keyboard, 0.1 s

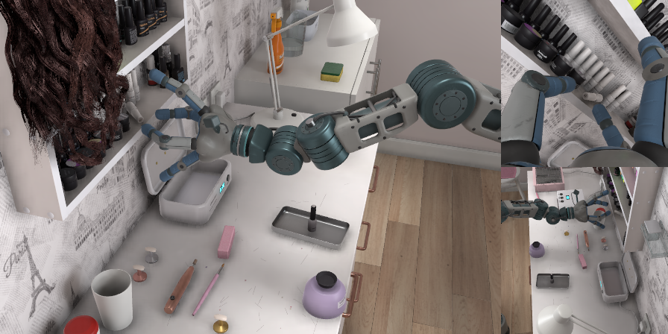R -177 528 971, -96 -7 28, 28 0 96, 41, tips 0 -30 158, 99 0 155, 0 30 158, -124 0 138. Camera 1612, 0 54 84, 100 -1 0

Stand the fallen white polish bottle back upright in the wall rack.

> a4 f1 w5 l2 index -2 0 0
